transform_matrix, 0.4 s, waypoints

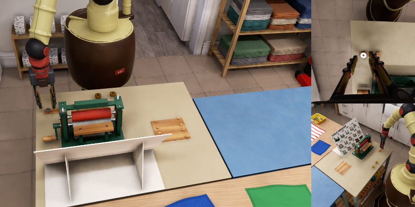R 302 -449 55, -1 0 -100, 33 95 0, 39. Base. Camera 1307 -782 1017, -53 51 -68, 62 78 11
matrix: -0.946 0.325 -0.006 0.302 0.325 0.946 0.000 -0.449 0.006 -0.002 -1.000 0.055; gripper: 0.039
base: 0.000 0.000 0.000

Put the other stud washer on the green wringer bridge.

matrix: -0.946 0.325 -0.007 0.302 0.325 0.946 0.000 -0.448 0.006 -0.002 -1.000 0.029; gripper: 0.014
